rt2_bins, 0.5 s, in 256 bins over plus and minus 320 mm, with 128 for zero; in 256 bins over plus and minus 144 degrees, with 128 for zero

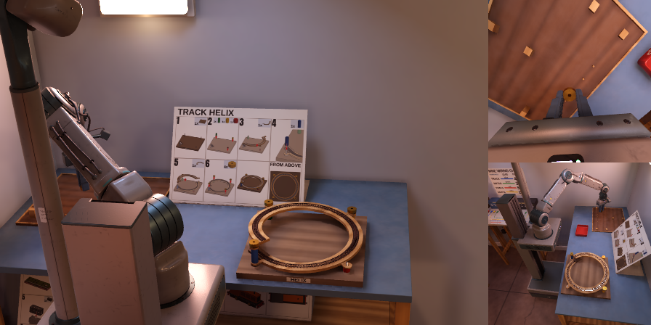R 546 392 106, 1 0 -100, -75 -66 0, 23. Base. Camera -1141 -486 1039, 88 20 -44, 20 -98 -5

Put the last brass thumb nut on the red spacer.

0 114 78 132 128 128 148 255 128 128 128
